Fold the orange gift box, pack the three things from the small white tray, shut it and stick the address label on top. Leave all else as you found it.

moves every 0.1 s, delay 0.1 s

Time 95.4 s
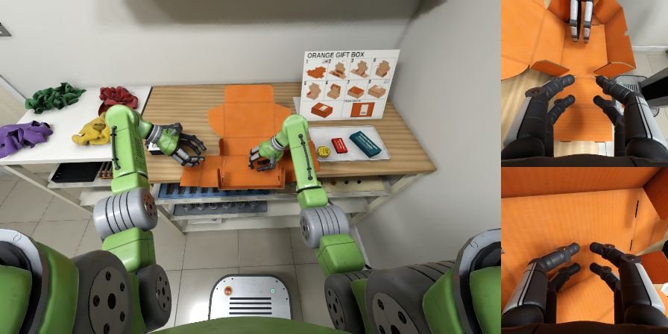C556 R505669366453588504412453508014t518486646i518516646m482516646r482485647e543623288 L451648362572570501502500400070t518544651i518458651m482459651r482542651e433605289 E500556

Lt500555477i500439477m500439477r500561477
Rr500492502 Lt500532482
Rt499486504 Lt500513490r500514490
Lt500510492
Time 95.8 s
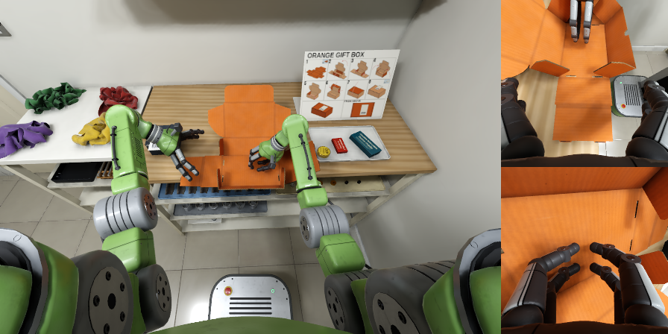C556 R505669366453588504412453508014t518486646i518516646m482516646r482485647e543623288 L451648362572570501502500400126t518596633i518399630m482399630r482601629e433605289 E500556

hold
Rr500492502 L502504502
Rt499486504 L505515509498498498500
L508526516497495497500
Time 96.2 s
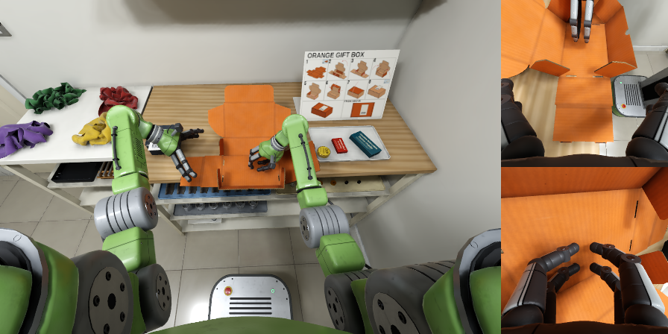C556 R505669367453588504412453508014t518485646i518516646m482516646r482484647e543623288 L452650364573569501502499400126t518601627i518398629m482398629r482603628e433606291 E500556

L509531519497494497500
L509533520497494497500
L509532520497494497500
L511528517498495496500
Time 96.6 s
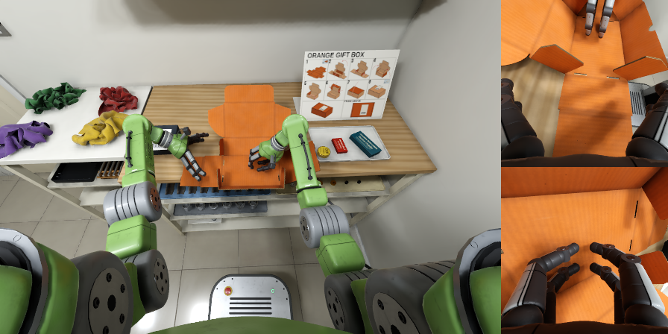C556 R505669366453588504412453508015t518485646i518516646m482516646r482484647e543623288 L456664372576565503510493401126t518601627i518398629m482398629r482603628e432610298 E500556

L515515509500499493500
Rt500486504 L519504503501502490500
L521500501501504488500
L521500500500504487500
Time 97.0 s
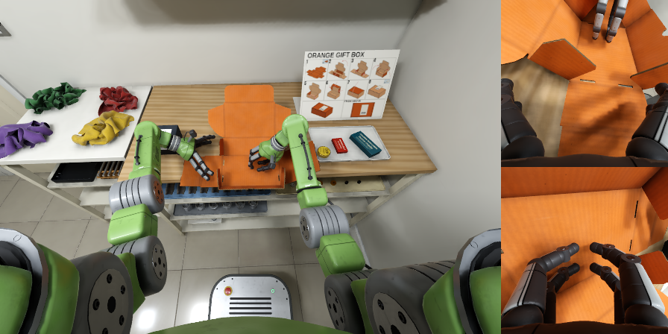C556 R505669366453588504412453508015t518485646i518516646m482516646r482484647e543623288 L463668374584554501506491401126t518601627i518398629m482398629r482603628e432611303 E500556

L520499500500504487500
L519499497500504489500
Re500502499 L514496490502503494500e505516492
L507495484503503499500e507521478
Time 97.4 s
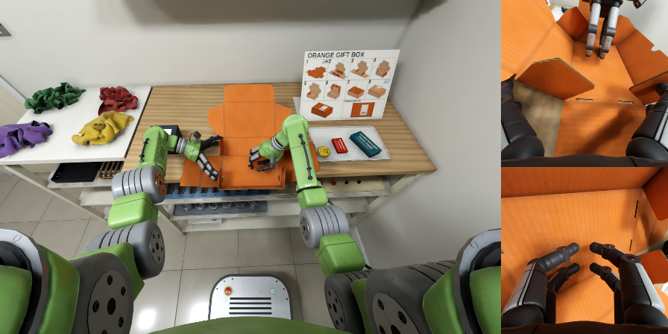C556 R505669366453588504412453508015t519485646i518516646m482516646r482484647e543623287 L471666372591541496499491400126t518601627i518398629m482398629r482603628e433612305 E500556

L501498480504505505500
Rr500493502 L497502482505508509500
Rt499487503 L496506483506511511500
L496507485506511510500
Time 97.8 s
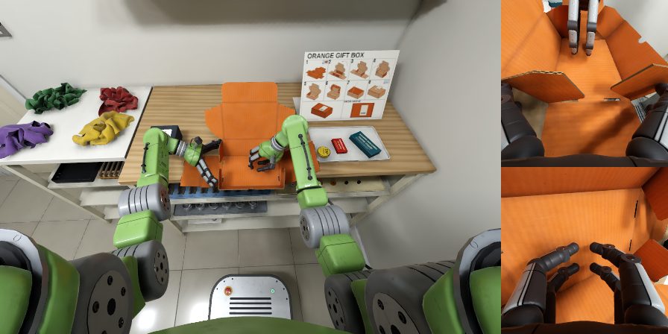C556 R505670366453588504412453508015t519485646i518516646m482516646r482483647e543623288 L469668365586551491490498401126t518601627i518397628m482398629r482603628e435617298 E500556

L496509487507509506500i500501501
Rr500494502 L497509490507507502500
Rt499488504 L499508493506504500500
L502506494505501499500
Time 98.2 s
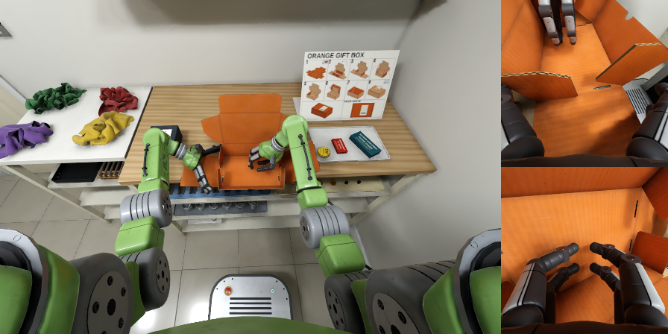C556 R505670366453588505412453508015t519485646i518516646m482516646r482484646e543623287 L468671360582556489481509402126t518601627i518396627m482398629r482603628e436619295 E500556

L506503496503496500500i500502502
L509501497501492500500i500503502
L511500497500490500500i500504503
L511499498499491498500t500496503i500503502m500504502r500495503
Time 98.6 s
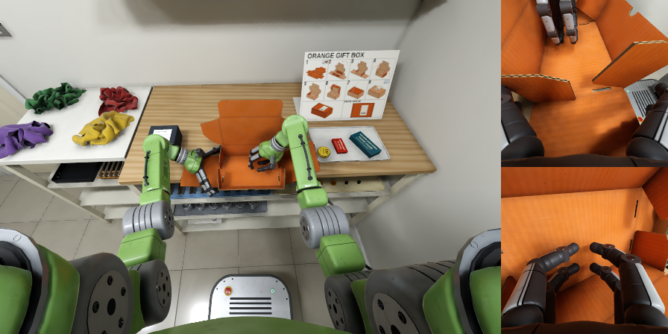C556 R505670366453588504412453508015t519485646i518516646m482516646r482484646e543623287 L470672360583556498491511401126t518601627i518397628m482398629r482603628e438623287 E500556

Rt499489504 L510496501496494493500i500508507m500507506r500493506
L510493505494496487500t500496503i500508506
Rr500495503 L509491507493497485500r500496503
L508490507494497485500t501496503i500507505m500505503r500495503
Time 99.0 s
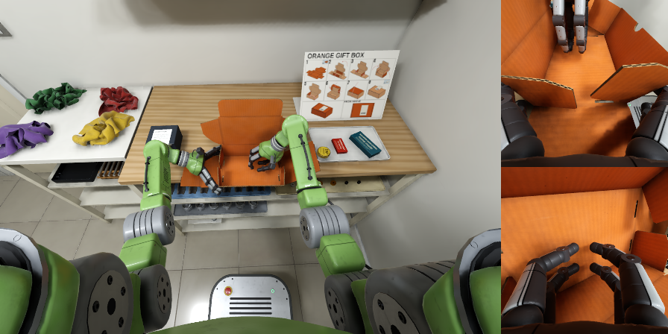C556 R505670367453588504412453508015t518485646i518516646m482516646r482484647e544623288 L473669361590543502500503400126t518598629i518401631m482404634r482596634e437624288 E500556

L507492505497499487500t501496503i500504503
L505496502499500488500t501495504m500504502r500497502
Rr500494502 L504497501500500489500i500504502m500503501r500497501
R501503497t499485503i500504500m500504500r500490502 L503498501500500491500t500496503i500504503r500497502
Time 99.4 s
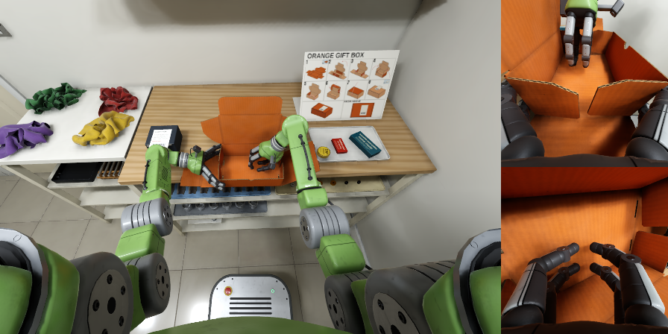C556 R505670366453588505412453508015t518485646i518516646m482516646r482484647e543623287 L475667362597524501501500400126t519595632i518404633m482409636r482591636e435623293 E500556

R503483497t499478502i500509500m500509500r500483501 L503498501500500495500i500504502m500504502r500497501
R507463497500500502500t499475501i500511500m500511500r500480500 L503499500t500494504i500505503m500507503r500494503
R512451496501501506500t500488499i500509500m500509500r500490499e507488501 Lt500496503m500505502r500495502
R517449493500501508500t501504498r500500498e511488501 Lt500498501i500503501m500503501r500497501
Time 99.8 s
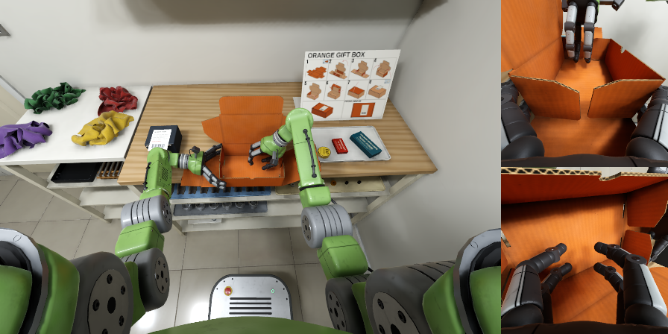C556 R507657365451587505414450509048t517462648i518525647m482525647r482467648e545619285 L476666362598521501501500400126t519591635i518407634m482412637r482589637e435623292 E500556

R520449493500501508500t501510499r500505499e512485501 Lt500501500m500501500r500499500e500502501
R523452494500501508500t501504499i500498499m500498499r500507498e513482500 Lm500499500r500500499e500504501
R530462495500502510500t500502500i500503500m500503500r500501500e517484499 Li500500501r500501500e500504501
R539470496501502512500r500499500 Li500499500m500499499r500501499
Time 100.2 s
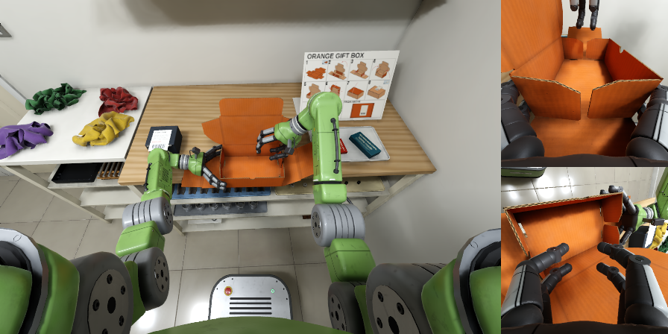C556 R517639363441580508421440510042t518469647i518527646m482527646r482472646e550614285 L476668362598521501501500400126t519592634i518408634m482411637r482589636e435625292 E500556

R547477497501502514500
R550480497502502514500t500502500i500501500m500501500r500499500 Li500501501m500499499r500501499
R551481497502502514500
R551485497502502514500t500501500i500499500m500499500
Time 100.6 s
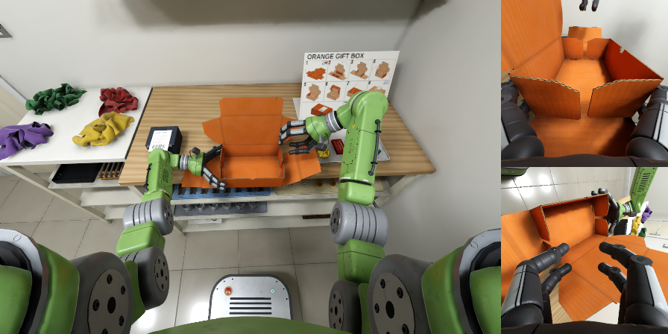C556 R539629362424564513437423511043t518471647i518530646m482530646r482470646e560610284 L476668362598521501501500400126t519593634i518406634m482410636r482591635e435625292 E500556

R551497497502502514500
R551507496502502514500 L500499499m500499500r500501500
R551512496502502514500
R549515496503502513500 Li500501500
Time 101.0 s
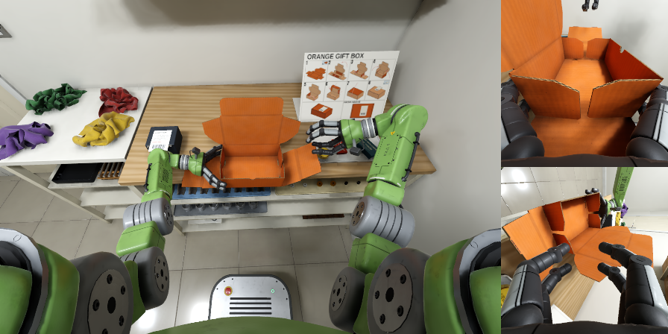C556 R558631361414549516452413510042t518471647i518529646m482529646r482470646e572608285 L476668362598521502502500400126t519593634i518407634m482409635r482592635e435625292 E500556

R541524496503501511500
R530535497502499509500
R522544497501497507500e522510516
R515542498501497505500e519511516 Le499496503
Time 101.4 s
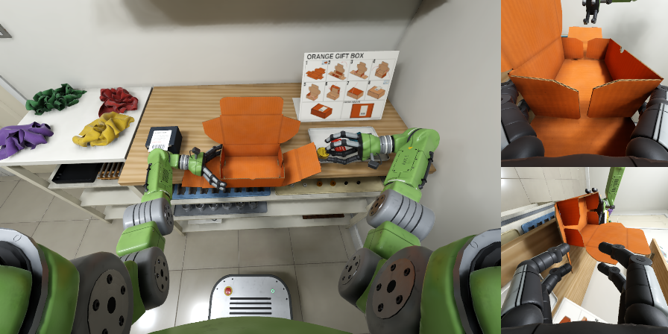C556 R572643360408535516466406506042t518471647i518529646m482529646r482470646e583609289 L475667362598521502502500400126t519593634i518407634m482409636r482592635e434625292 E500556

R507526498500498503500e511507510
hold
hold
hold
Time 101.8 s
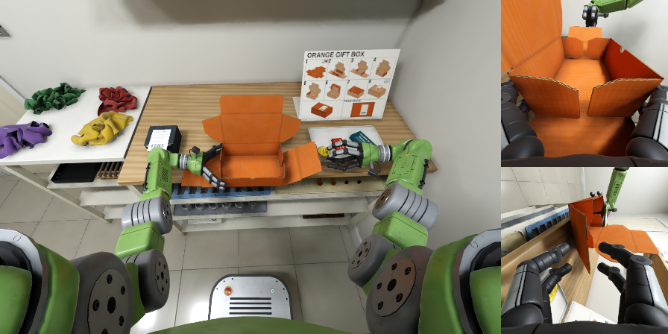C556 R574649360406532514469405506042t518471647i518529646m482529646r482470646e586610291 L475666362598521502502500400126t519593634i518407634m482409636r482592635e434623292 E500556

hold
hold
L499499499
R499499498 L498498498
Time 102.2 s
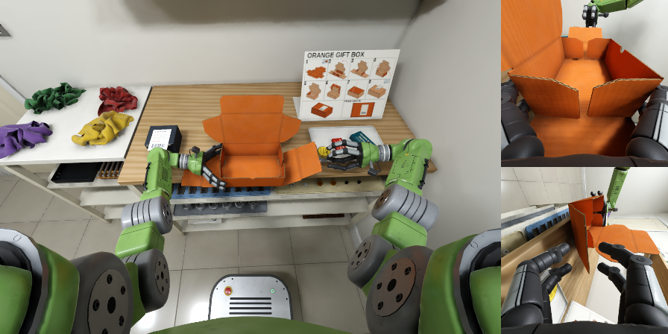C556 R574649360406532514468405506042t518471647i518529646m482529646r482470646e586610292 L475666362598521501501500400126t519593634i518407634m482409636r482592635e434623292 E500556

hold
hold
hold
hold
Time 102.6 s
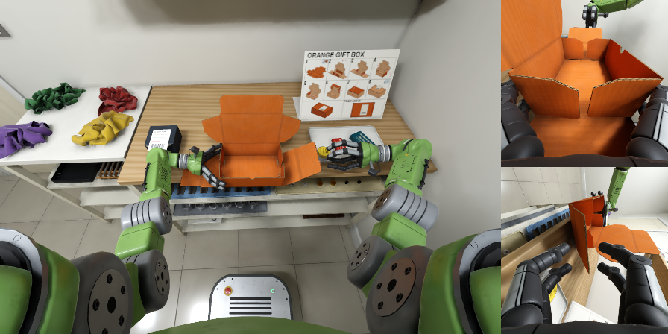C556 R574649360406532514468405506042t518471647i518529646m482529646r482470646e586610291 L475666362598521502501500400126t519593634i518407634m482409636r482592635e434623292 E500556

R497513499501499501500t500502500i500498500m500498500r500503500
R496527499501498502500t500505499i500494499m500494499r500506499
R495533500500498502500t500503499i500496499m500496499r500504499
R493529500500499501500t500498500i500501500m500501500r500499500
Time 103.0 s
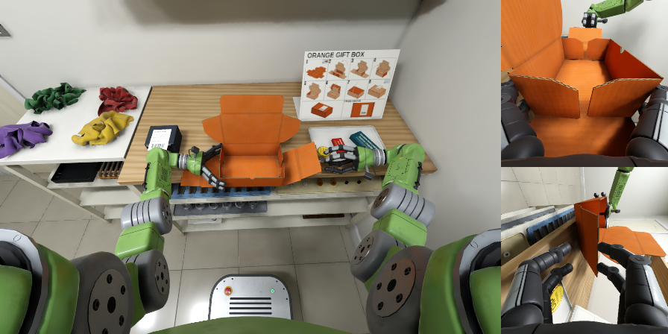C556 R572660360405529512471404505034t518474646i518525646m482525646r482475646e587612295 L475666362598521502502500400126t519593634i518407634m482409636r482592635e434623292 E500556

R482516500500499500500t500494501i500506501m500506501r500494501
R472502499500498498500
R466493499501498498500t500497500
R465492499500498498500i500503500m500503500r500498500
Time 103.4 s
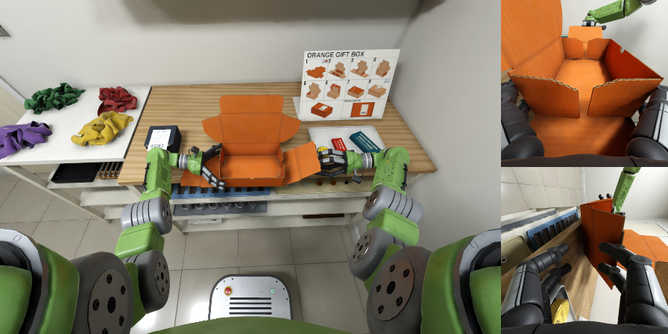C556 R562662360405531510470405504045t518469647i518530647m482530647r482469647e581617293 L475666361598521501501500400126t519593634i518407634m482409636r482592635e434623292 E500556

R467488502500496498500t500498500i500503500m500503500r500497500
R471484505500495498500t500498500
R472483506500495497500t500497500i500503500m500503500r500497500
R471483504500495496500i500503500m500502500 Lt500497501i500503502m500503501r500497501
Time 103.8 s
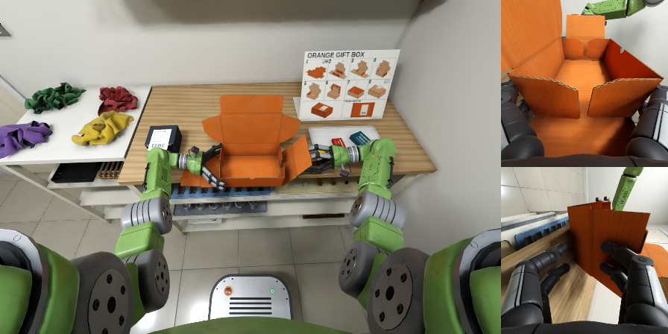C556 R548655362407535503465406502050t518466647i518533647m482533647r482466647e573618292 L475666361598521501502500400126t519593634i518407634m482409636r482592635e434623292 E500556

R469484501500495494500i500503500 Lt500490505i500513507m500515507r500485507
R469486499500496492500t500499500i500504500m500501500r500499500 Lt500481509i500527512m500530512r500470512
R474491498500498493500 Lt500471511i501544514m500547512r500454512
R481496499500499496500m500501500 Lt500472508i500549510m500549509r500451510
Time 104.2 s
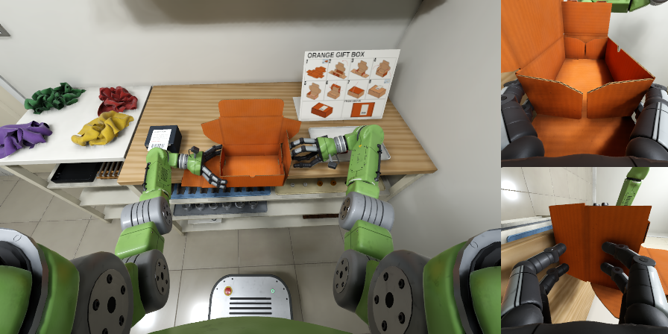C556 R538651363410544499456410500053t518465647i518534646m482534647r482466647e566618291 L475666361598521502502500400126t519583639i518418639m482417640r482584639e435623292 E500556

R485499499500500498500i500503500 Lt500478507i500538509m500540509r500459510
R485500499500500497500t500499500i500504500m500503500r500499500 Lt500482506i500530509m500534509r500465510
R484502498500500495500 Lt500485506i500525509m500529509r500469510
R484503498500500492500m500504501 Lt500487505i500521508m500525508r500473509
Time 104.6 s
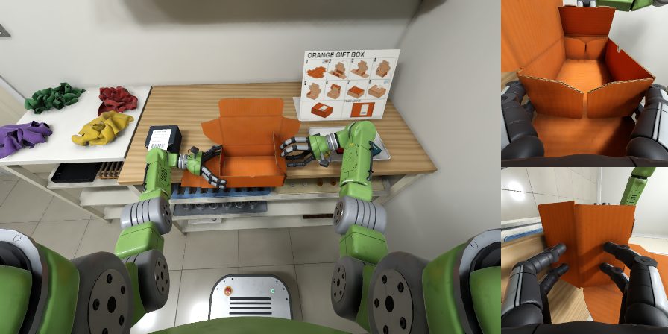C556 R532651363413549499451413500057t518465647i518537646m482533646r482465647e563619289 L475666361598521502502500400126t518583639i518419640m482418640r482584638e434623292 E500556

R488503498500500489500i500499500m500504501 Lt500490505i500517507m500520507r500477509
R493502499501500487500i500498500m500503501 Lt500493503i500512505m500515506r500483507
R495502499500500486500m500503501 Lt500496502i500508504m500510505r500487506
R495502499500499485500 Lt500499501i500503502m500506503r500492504
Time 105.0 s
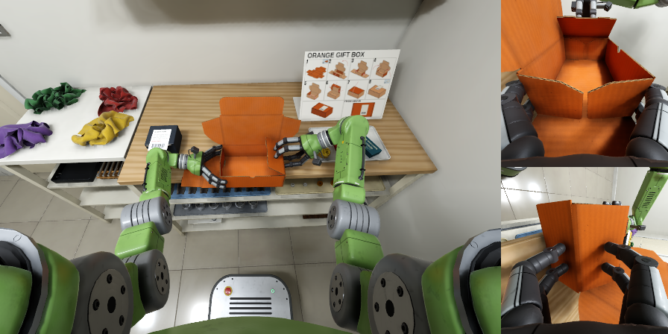C556 R529652363422563499437422500056t518464647i518537646m482537646r482465647e559620288 L475666362598521502502500400126t518584639i518417639m482417639r482585638e434623292 E500556

R495502498500499485500 Lt500501500i500501501m500504502r500494503
R495502498500500485500t500503500i500497500m500498500r500502500 Li500501501m500504502r500494503
R495503498500500485500t500504499i500494499m500494499r500506499 Li500501501m500502501r500495503
R496504499500500484500t500515497i500479496m500478495r500521495e489502502 Li500501501e500498502
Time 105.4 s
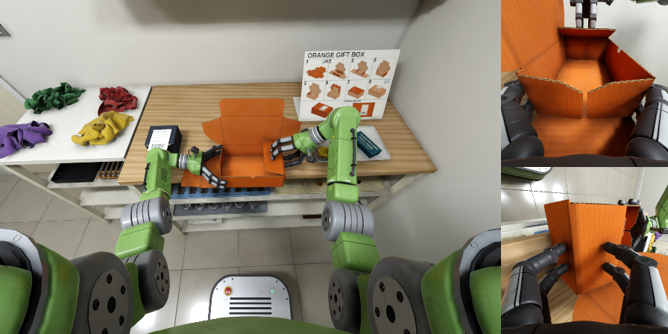C556 R527654362437578499422437500053t518466647i518535646m482536647r482466647e555619288 L475666362598521502502500400126t518586638i518415638m482415639r482586638e435623292 E500556

R496505499500500484500 Lt500500499m500502501r500495503
R496505499500499484500t500509499i500490499m500489499r500513498
R495504499501499484500t500503500i500500501m500502502r500505500
R495505498501500484500 Lt500497502i500509504m500509504r500491504
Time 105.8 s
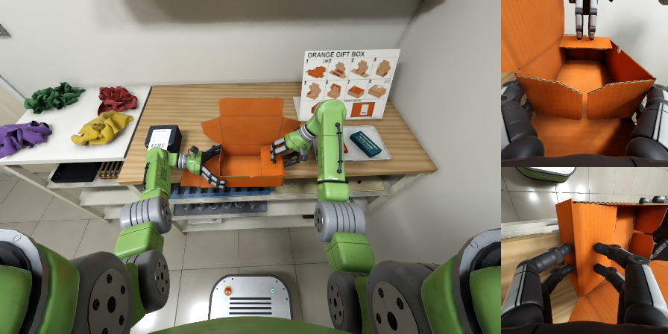C556 R526656363457590499410457499032t518474645i518522644m482522644r482474645e550619288 L475666362598521502502500400126t518586637i518413638m482415638r482587638e434622292 E500556

R496507498500500484500 Lt500491505i500519508m500518508r500481508
R497509499500500484500i500502501m500499499r500505499 Lt500486506i500527509m500527509r500473509
R498510499500500485500m500498499r500504499 Li500524508m500525508r500474509
R499510498500499486500i500500501 Lt500490504i500518507m500521507r500478508
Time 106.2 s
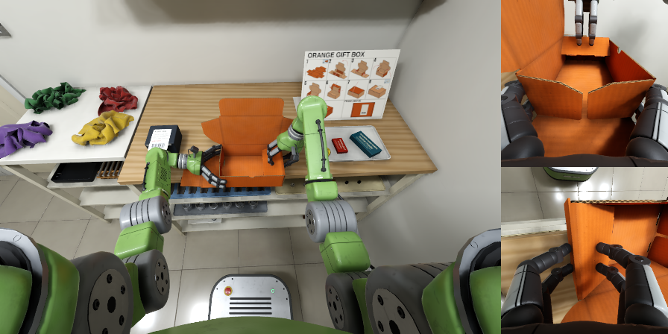C556 R526658363479598500402479499035t518474646i518525645m482525645r482475645e545619289 L475665362598521502502500400126t518584639i518418639m482417639r482585638e435622292 E500556

R500509498500499487500i500499500r500503500 Lt500491504i500515507m500518507r500480508
R500507498500500489500i500498500 Lt500489505i500517507m500520508r500477509
R501504498500500490500 Lt500488505i500520508m500522508r500475509
R501504498499500492500 Lt500489505i500519508m500522508r500476509
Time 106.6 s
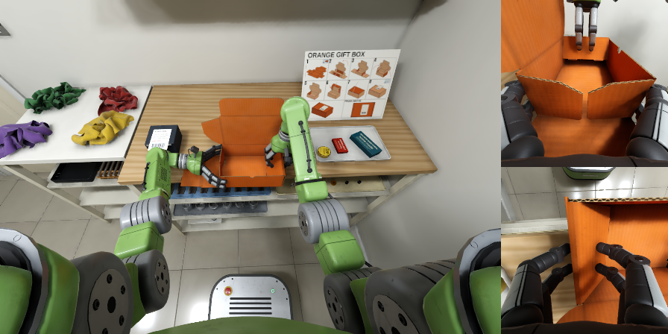C556 R526660363495600500400495499034t518475646i518525645m482524645r482475645e541619289 L475665362598521502502500400126t518584639i518417639m482417639r482585638e435622292 E500556

R502503499499500495500 Lt500491504i500517507m500519507r500479508
Lt500492504i500515507m500517507r500481508
R503502498 Lt500493503i500513506m500515506r500483507
R504502498 Lt500494503i500511505m500514506r500484507
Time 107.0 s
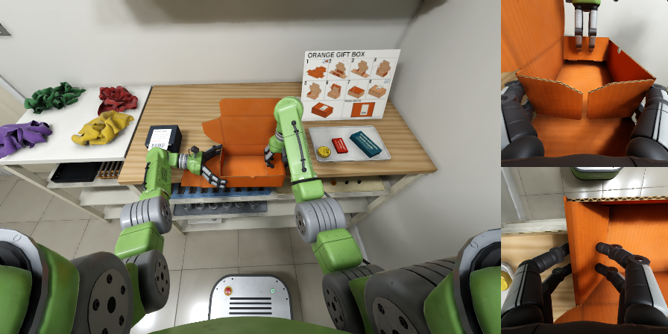C556 R527660363499600500400499499034t518475645i518525645m482524645r482476645e540619289 L475665362598521502502500400126t518584639i518416639m482417639r482585638e435622292 E500556

R504502499 Lt500495502i500510504m500512505r500486506
R504502499 Lt500496502i500509504m500511505r500487506
R504501499500500499500i500498499 Li500508504m500510505r500488506
Rt500504500i500494499m500495500r500506499 Lt500495502i500511505m500513505r500485506
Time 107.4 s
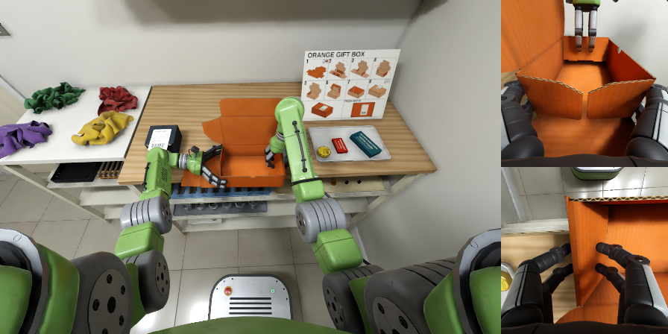C556 R528661363500600500400500499034t518475645i518525646m482525645r482477645e540619289 L475665362598521502502500400126t518585638i518416639m482416639r482586638e435622292 E500556

Lt500494503r500484507
Rt500504499i500493499m500494499 Lt500495502i500511505r500485506
R501499499m500495499 L501499499t500494503i500512506m500514506r500484507
R502499498t500502500i500494499m500494499r500505499 Lt500493503i500514506m500515506r500482507
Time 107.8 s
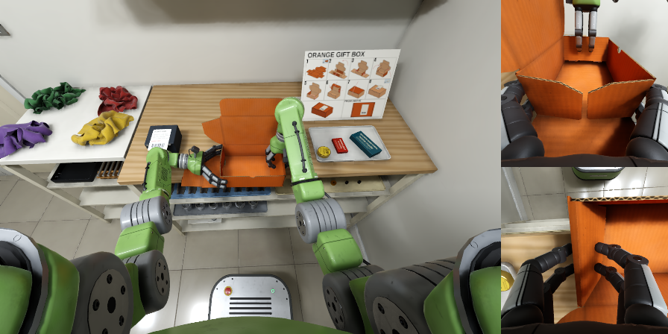C556 R528661363500600500400500499027t518479645i518522645m482523645r482480645e540619289 L475666362598521502502500400126t518584638i518416639m482416639r482585638e435622292 E500556

R504500498t500503499i500493498m500494498r500506498 L500500499t500492504i500515507m500517507r500480508
R504500498501500499500t500504499i500492498m500493498r500508498 L500500499
R503500499t500507498i500488497m500489497r500511497 Lt500493504i500514506m500516507r500481508
R503500499t500506499i500488497m500488497r500510497 Lt500494503i500512505m500514506r500482507
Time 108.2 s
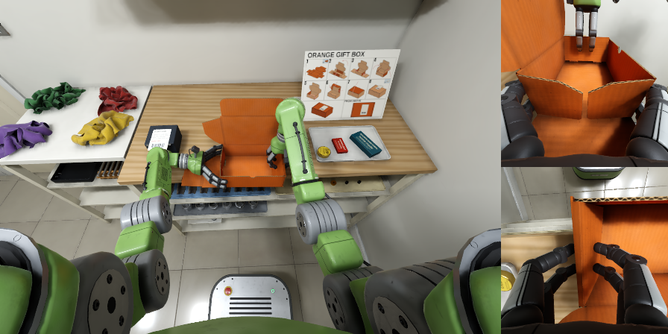C556 R529661362501600500400501499021t518483644i518519645m482519645r482483644e540619289 L475666362598521501501500400126t519584639i518417639m482417639r482585638e435622293 E500556

Rt500507499i500487496m500488497r500512497 Lt500496502i500508504m500509504r500489505
Rt500507499i500488496m500488497r500513496 Lt500499500i500502501m500503501r500497501
R501499499500500501500t500508498i500488496m500489496r500514495 Lt500500499i500499500m500500499r500501500
R501498499500500508500t500507497m500490496r500514494 Lt500501499i500499499m500499499r500501499
